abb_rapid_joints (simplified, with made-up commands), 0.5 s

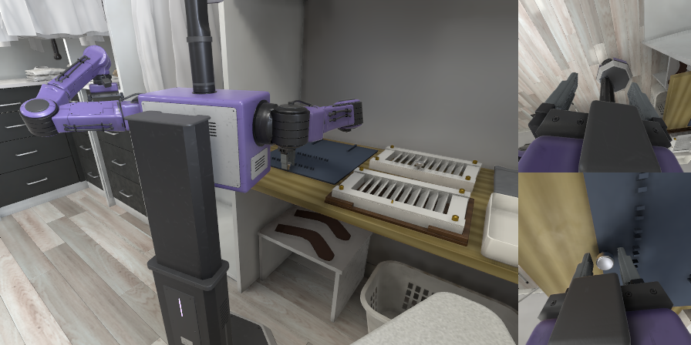R joints 88 26 77 86 -64 -91 9, 527 -80 31, 0 0 -100, 98 -20 0, 48. L joints 90 141 120 126 -7 -153 103, 147 535 290, 0 0 -100, 77 -64 0, 94. Torso joints 812. Base. Camera -625 -489 528, 82 40 -40, 43 -90 -2
T_ROB_R: MoveAbsJ [87.6,26.1,77.5,86.4,-64.2,-91.3,9.4], v10, fine, tool0;
T_ROB_R: g_MoveTo 47.7;
T_ROB_L: MoveAbsJ [90.4,141.4,120.2,125.6,-6.9,-153.0,103.1], v10, fine, tool0;
T_ROB_L: g_MoveTo 94.0;
Set_torso [811.7];
Set_base [0.0,0.0,0.0];

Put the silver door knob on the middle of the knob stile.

T_ROB_R: MoveAbsJ [88.2,26.4,77.5,86.7,-63.6,-91.7,9.6], v10, fine, tool0;
T_ROB_R: g_MoveTo 19.3;
Set_base [0.1,0.0,0.0];
